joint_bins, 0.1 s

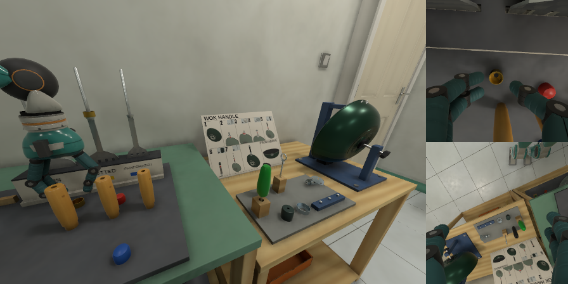R joints 120 90 -64 110 127 -115 -34, 329 -296 454, -1 0 -100, 0 100 0, 126, tips 0 -75 146, 12 74 147, -12 74 147. L joints 76 73 -78 96 -92 72 -28, 478 329 61, 0 0 -100, 37 -93 0, 34, tips 0 26 146, 12 -25 147, -12 -25 147. Torso joints 470. Base. Camera 201 0 281, 94 0 -35, 0 -100 0

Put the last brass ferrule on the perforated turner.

128 128 128 128 128 128 128 255 128 128 128 128 128 128 128 128 128 125 126 127 126 126 125 127 69 128 128 128 128 128 128 128 128 128 128 128 128 128
